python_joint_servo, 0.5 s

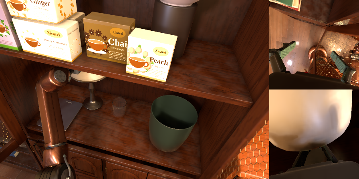R joints 73 16 -14 79 -20 -47 41, 996 -145 388, 100 0 4, 0 100 0, 23. L joints 135 78 -78 87 -62 115 -135, 561 249 449, 0 0 -100, 0 -100 0, 138. Torso joints 124. Camera 292 -523 798, 75 13 -65, 24 -97 8
right.servo_j([1.277, 0.286, -0.238, 1.381, -0.352, -0.817, 0.716])
right.gripper.move(0.023)
left.servo_j([2.357, 1.361, -1.364, 1.513, -1.082, 2.012, -2.364])
left.gripper.move(0.138)
torso.move(0.124)

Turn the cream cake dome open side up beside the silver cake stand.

right.servo_j([1.285, 0.288, -0.238, 1.381, -0.344, -0.824, 0.710])
right.gripper.move(0.000)
